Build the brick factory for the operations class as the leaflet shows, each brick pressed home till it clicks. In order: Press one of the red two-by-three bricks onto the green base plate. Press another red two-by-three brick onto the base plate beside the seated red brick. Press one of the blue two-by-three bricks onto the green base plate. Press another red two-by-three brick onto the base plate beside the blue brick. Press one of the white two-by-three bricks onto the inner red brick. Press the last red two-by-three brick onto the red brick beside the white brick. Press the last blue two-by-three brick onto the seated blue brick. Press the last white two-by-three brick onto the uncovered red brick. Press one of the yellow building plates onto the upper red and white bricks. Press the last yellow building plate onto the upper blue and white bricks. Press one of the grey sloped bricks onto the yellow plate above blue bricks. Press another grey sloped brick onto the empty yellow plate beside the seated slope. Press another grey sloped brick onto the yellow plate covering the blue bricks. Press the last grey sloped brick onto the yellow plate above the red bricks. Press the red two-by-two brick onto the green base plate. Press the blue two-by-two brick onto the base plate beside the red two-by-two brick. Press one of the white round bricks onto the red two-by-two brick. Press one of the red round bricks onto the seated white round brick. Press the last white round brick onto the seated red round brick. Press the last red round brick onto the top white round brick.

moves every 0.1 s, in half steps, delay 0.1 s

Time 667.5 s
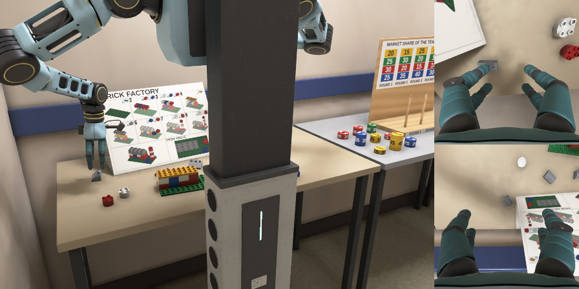C521 R514568567500600500409500459112t519434631i519566631m481566631r481434631e589522557 L400612502493600498527500404056t519536631i519464631m481465631r481536631e391522435

L458540543
L480536535
L494530523501502503500
L501518511
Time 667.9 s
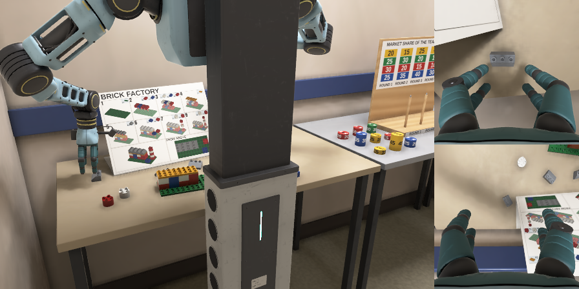C521 R514568567500600500409500459112t519434631i519566631m481566631r481434631e589522557 L392618509492600497528499404058t519537631i519463631m481463631r481537631e393530441

hold
hold
hold
L500508500
L499518502
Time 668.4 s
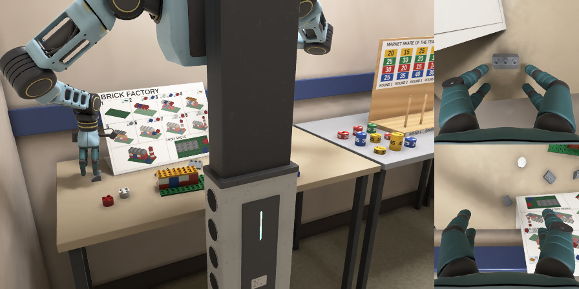C521 R514568567500600500409500459112t519434631i519566631m481566631r481434631e589522557 L392620510491600498527500404058t519537631i519463631m481463631r481537631e394532442

L499526502
L500528500
L501524498
L501516498
